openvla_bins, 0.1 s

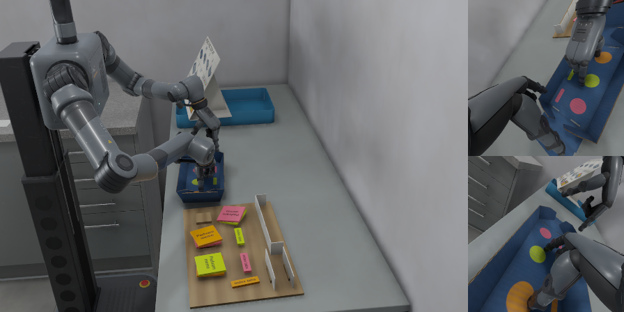R -112 98 1712, 1 87 49, 6 -49 87, 66, tips 17 -11 121, 28 98 126, 6 44 75, -13 40 67. L -111 -56 1816, -21 81 55, -89 -39 23, 71, tips 17 13 122, 29 -105 124, 6 -44 75, -13 -40 67. Base. Camera 909, -3 -88 -47

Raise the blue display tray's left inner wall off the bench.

128 128 128 128 128 128 133 128 128 128 128 128 128 128 128 128 128 128 128 128 128 128 128 128 128 187 128 128 128 128 128 128 128 128 128 128 128 128 128 128 128
